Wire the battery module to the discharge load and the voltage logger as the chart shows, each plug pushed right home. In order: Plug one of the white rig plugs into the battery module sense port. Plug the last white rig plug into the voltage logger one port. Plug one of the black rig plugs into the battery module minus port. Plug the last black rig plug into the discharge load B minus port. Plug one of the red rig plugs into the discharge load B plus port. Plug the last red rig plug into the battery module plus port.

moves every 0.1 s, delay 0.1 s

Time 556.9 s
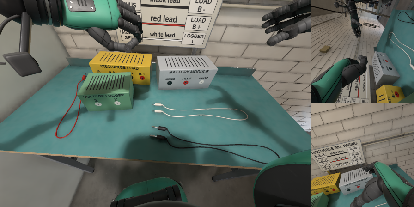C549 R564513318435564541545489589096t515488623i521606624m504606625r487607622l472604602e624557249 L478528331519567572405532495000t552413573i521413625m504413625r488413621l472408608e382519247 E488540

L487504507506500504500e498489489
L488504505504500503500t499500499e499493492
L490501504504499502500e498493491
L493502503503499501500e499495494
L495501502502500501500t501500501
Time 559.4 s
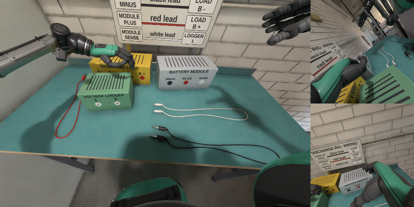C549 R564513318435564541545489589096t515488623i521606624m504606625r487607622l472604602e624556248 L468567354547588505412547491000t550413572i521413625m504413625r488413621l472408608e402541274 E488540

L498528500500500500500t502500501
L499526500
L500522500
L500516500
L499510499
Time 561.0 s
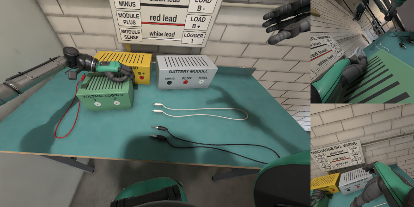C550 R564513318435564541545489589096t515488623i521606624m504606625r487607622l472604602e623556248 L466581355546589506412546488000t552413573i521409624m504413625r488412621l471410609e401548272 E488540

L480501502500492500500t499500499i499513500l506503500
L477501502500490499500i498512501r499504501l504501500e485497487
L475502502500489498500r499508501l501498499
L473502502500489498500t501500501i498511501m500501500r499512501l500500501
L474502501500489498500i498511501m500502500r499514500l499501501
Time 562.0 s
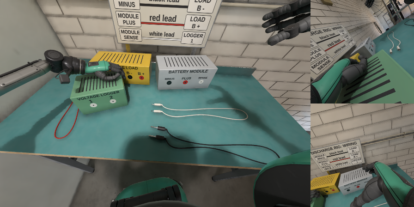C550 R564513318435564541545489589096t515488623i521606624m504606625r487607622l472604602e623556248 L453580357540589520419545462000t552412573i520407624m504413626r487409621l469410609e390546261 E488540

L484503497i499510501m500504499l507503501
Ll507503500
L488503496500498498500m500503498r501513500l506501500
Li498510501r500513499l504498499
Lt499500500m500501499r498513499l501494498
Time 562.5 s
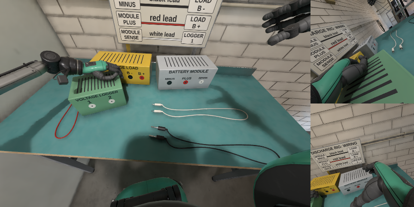C550 R564513318435564541545489589096t515488623i521606624m504606625r487607622l472604602e623556248 L452580357541589520420545460000t553413573i520409625m504414624r489411621l472411609e389546260 E488540

Lm499500500r497514499l499492497
L489503495i499510501m499500501r497513500l497493497
L487503495m500499502l496494498
Lr499512500l498496499
L488504496t499500500i500511501r501512500l501498499
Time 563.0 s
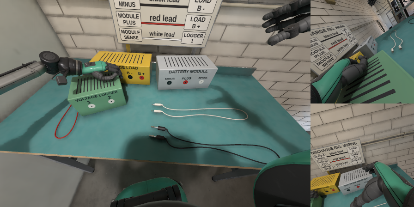C550 R564513318435564541545489589096t515488623i521606624m504606625r487607622l472604602e623556248 L451580356541589520420546460000t552413573i518408625m504413626r485411621l467404607e388546260 E488540

Lt499500499m500501499r503512500l504502501
Li500511501r505512500l505503501
L490503497r506512500l505504501
L493503497t501500501l505504501
L497502498i499511501m501500500r504512500l505504501
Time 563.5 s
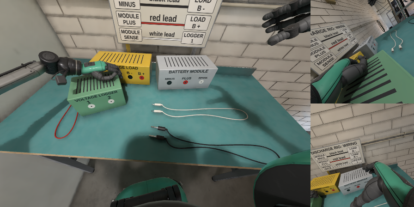C550 R564513318435564541545489589096t515488623i521606624m504606625r487607622l472604602e623556248 L452580357541589520421546460000t551412572i518409625m504413625r490412621l471406607e389546260 E488540

L502496499r501512500l504504501
L505489500t501500500r498511500l504504501
L505478500t501500500i499507500m499500500r495507499l503504501e498488500
L503466499r495501499l503504501
L501462499r494493499l500503501
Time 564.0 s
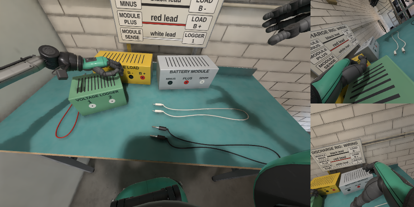C549 R564513318435564541545489589096t515488623i521606624m504606625r487607622l472604602e624556248 L455572357541589521421546459000t553412573i517420625m504413625r487421621l474412609e389541261 E488540

L501465500r497490500l500499500
L501473501r501493500
L501481501l500496499
L501490500t499500500r503500500l500496499
L500496500
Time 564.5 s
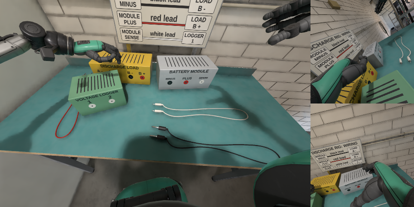C549 R564513318435564541545489589096t515488623i521606624m504606625r487607622l472604602e624556249 L455559357541589521421546459000t553412573i517420625m504413625r487412621l473410609e389537262 E488540

Ll499497499
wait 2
L501499500t499500499
L503496499499500500500
L506491497498500500500t499500499
L509486496497500500500t499500499
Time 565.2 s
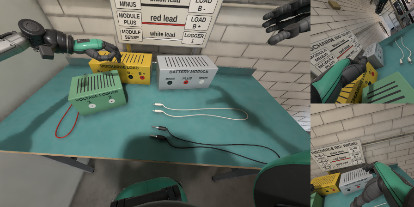C549 R564513318435564541545489589096t515488623i521606624m504606625r487607622l472604602e624556249 L456558357541589520421546459000t551413573i517420625m504413625r487412621l472408608e390536262 E488540

L512481495497499500500t499500500e502496503
L514476493496499500500t501500501e503497504
L516473491494498501500e504496505
L517469490494497501500e505494506
L517466489494495501500t501500500e505493506
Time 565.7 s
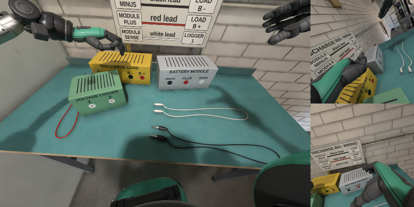C549 R564513318435564541545489589096t515488623i521606624m504606625r487607622l472604602e624556249 L463546353540591514422542453000t552412573i517420625m504413625r487412621l472408608e391533264 E488540

L517461488494493501500t501500500e505492506
L517458487494491500500e506492507
L516455487495489500500e507491507
L515452486496487499500e507490507
L514449485496484496500e508490508
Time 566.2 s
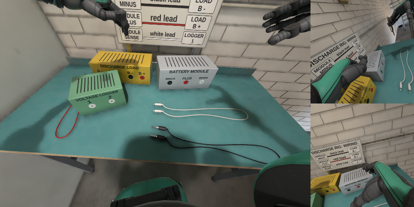C549 R564513318435564541545489589096t515488623i521606624m504606625r487607622l472604602e624556248 L471527347538592511429536439000t553413573i517420625m504413625r487412621l472408608e394530267 E488540

L512446484497481494500e508490507
L510442483499479491500e508488506
L507441482500478488500t499500500e507489505
L504439480501478484500e508487505
L501437478502477480500e508489505
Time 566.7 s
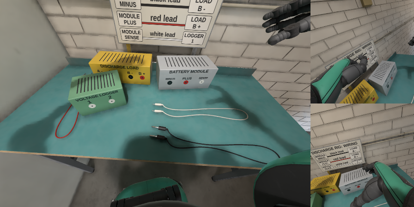C549 R564513318435564541545489589096t515488623i521606624m504606625r487607622l472604602e624556249 L477493338546586524466542416000t552413573i517420625m504413625r487412621l472408608e399522271 E488540

L498435475503478476500e508490505
L494435473504479472500e508491505
L490435470506481469500t499500499e507489503
L486438467507483467500e507490503
L482441464507486466500t499500499e508491504
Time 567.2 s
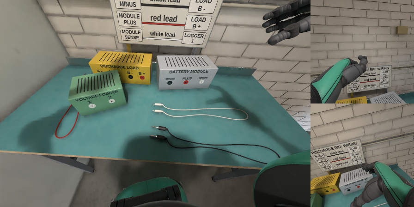C549 R564513318435564541545489589096t515488623i521606624m504606625r487607622l472604602e624556249 L475457324567552552524551418000t551413573i517420625m504413625r487412621l472408608e403517273 E488540

L479445463508489465500e508490503
L477451462508492465500t501500501e506492502
L475457461508495465500e507492502
L474463463509496467500e506494502
L474469465508498470500e504493502
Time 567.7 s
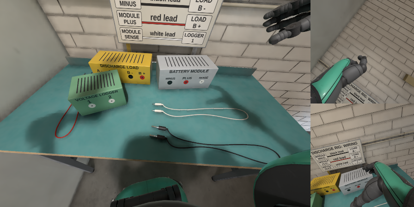C550 R564512318435564541545489589096t515488623i521606624m504606625r487607622l472604602e624556249 L463427304573495568566531431000t552412573i517420625m504413625r487412621l472408608e406512274 E488540

L476475469507500473500t501500500e505494502
L478480473507500477500
L481485477506500481500
L485490481505501485500
L490493487504501489500
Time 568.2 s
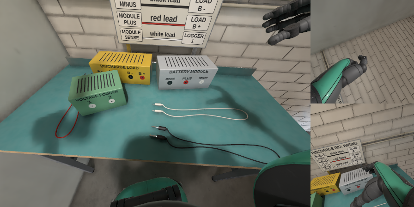C549 R564513318435564541545489589096t515488623i521606624m504606625r487607622l472604602e624556249 L450415288562456565575508434000t553413573i517420625m504413625r487412621l472408608e408510275 E488540

L494496493502501494500
L498498497t499500500
L500499500500500499500
hold
L500500500
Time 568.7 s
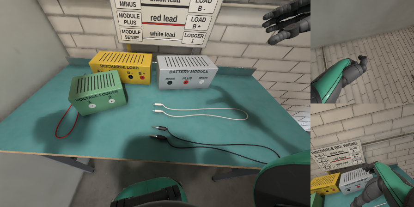C549 R564513318435564541545489589096t515488623i521606624m504606625r487607622l472604602e624556249 L448413285558449563575504434000t552413573i517420625m504413625r487412621l472408608e409509275 E488540

hold
Ri499500500m500495500r500499500 Lt499500499
Ri497500500m500471496r500482501l500495503
Ri495500500m501446477r501452490l503467506
Ri495500500m502446460r502437461l507440489 Lt499500499
Rm502467454r502454449l507441461 Lt499500500
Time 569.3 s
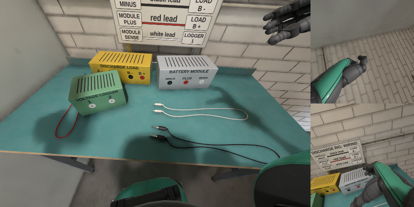C549 R564513318435564541545489589082t515488623i517605624m505565614r488573619l474585609e624556249 L448413285558449563575504434000t551412572i517420625m504413625r487412621l472408608e409509275 E488540

Rr502480458l502468454 Lt501500501
Rm500499488r501497482l501493468
Rm500499497l501501490
Rm500499499r500500495l501500495 Lt501500501
hold
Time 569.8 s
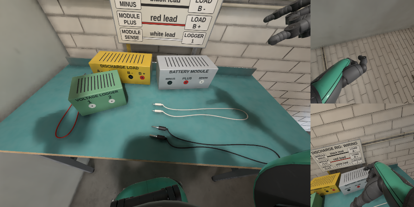C549 R564513318435564541545489589072t515488623i515605624m506544575r490540570l479539562e624556249 L448413285558449563575504434000t552413573i517420625m504413625r487412621l472408608e409509275 E488540

Rr500500498l500500498
Rr500500499
hold
R499500501
R497501502500499501500e498501504
R496501503499498501500e498502507
R495502504499498502500e498504506
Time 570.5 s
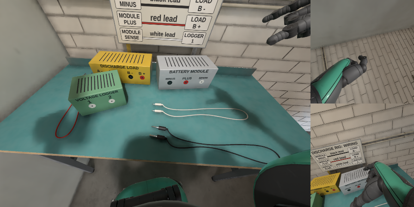C549 R563513319434563540544489589071t515488623i515605624m506543575r490540566l479539560e624557250 L448413285558449563575504434000t552413574i517420625m504413625r487412621l472408608e409509275 E488540

R493502505499497502500e498503506
R491502506499497502500e498502508
R489502506499496502500e497503510 Lt499500499
R487503507499496503500e496504511
R485503508499495503500e496504512
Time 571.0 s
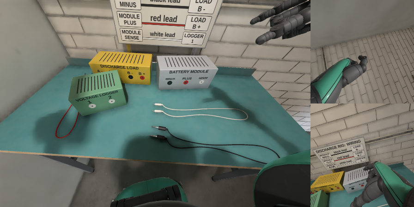C549 R559514322429562535539493592071t515488623i515605624m506543575r490540566l479539560e622558255 L448413285558449563575504434000t552413573i517420625m504413625r487412621l472408608e409510275 E488540

R483504508499494502500e495503514 Lt499500499
R481504508499494502500e495502515
R479504508498494502500e494501517
R477504508498493502500e493501518 Lt501500501
R475503508499493502500e493500518
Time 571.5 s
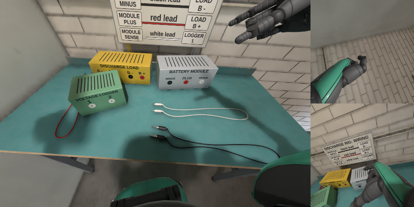C549 R548516326424560525529497596071t515488623i515605624m506543575r490540566l479539560e619558263 L448413285558449563575504434000t551413572i517420625m504413625r487412621l472408608e409509275 E488540

R472505507499493501500e493499518
R470505507498492500500e493497519
R469505506498492500500e491496520 Lt501499500
R468507504499493499500e491496520
R467508503499493498500e492494519
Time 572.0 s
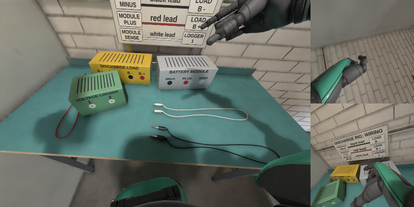C549 R532519329421560511515501599071t515488623i515605624m506543575r490540566l479539560e615556274 L448413285558449563575504434000t552412573i517420625m504413625r487412621l472408608e409510275 E488540

R467508503499492497500
R468509502499493497500
R468511500499493496500e491489517
R469512500500494495500e493484515
R471514500500494494500e494483514
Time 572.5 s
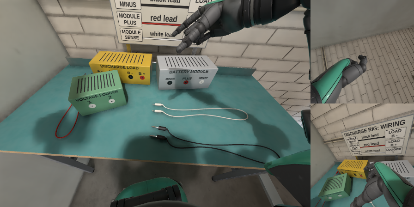C549 R514525330425566499501502600071t515488623i515605624m506543575r490540566l479539560e610550284 L448413285558449563575504434000t553412573i517420625m504413625r487412621l472408608e409510275 E488540

R474516500500495494500e493483513 Lt499500500
R477517501500496493500e493482512
R480517501500497492500e494481511 Lt499501500
R483519501500497492500e494481509
R486519502501498492500e495481507 Lt499501499
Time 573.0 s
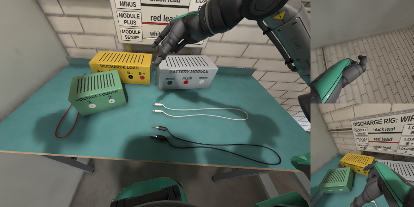C549 R502535330435575493493503600071t515488623i515605624m506543575r490540566l479539560e607540290 L448413285558449563575504434000t552412573i517420625m504413625r487412621l472408608e409509275 E488540

R489519504501499492500e496481506
R493520505501499492500e497481504
R496519505501500492500e497482503 Lt501500501
R499518506501501492500e497481502
R501517507501501492500e497483502
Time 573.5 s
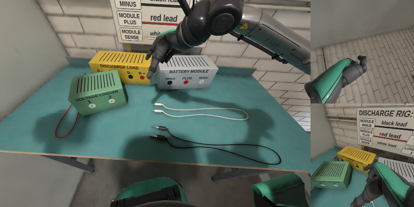C549 R497546333447585493492503600071t515488623i515605624m506543575r490540566l479539560e605530293 L448413285558449563575504434000t551413573i517420625m504413625r487412621l472408608e409509275 E488540

R503516507501501492500e498484501
R505515507502501493500e497486500
R506513508502502494500e499487499
R507511508501502494500e500488499
R507509507501502495500e499489499
